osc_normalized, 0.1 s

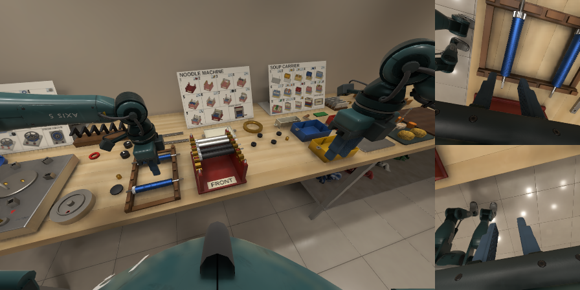R 377 -309 224, -1 1 -100, 26 -97 -1, 32. L 419 200 121, 0 0 -100, 96 28 0, 35. Base. Head 0 42. Camera 113 0 491, 74 0 -67, 0 -100 0

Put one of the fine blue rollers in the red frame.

[0.000, 0.000, 0.000, 0.000, 0.000, 0.000, 0.42, -0.007, 0.039, -0.059, 0.000, 0.000, 0.000, 0.36, 0.000, 0.000, 0.000, 0.000, 0.000]
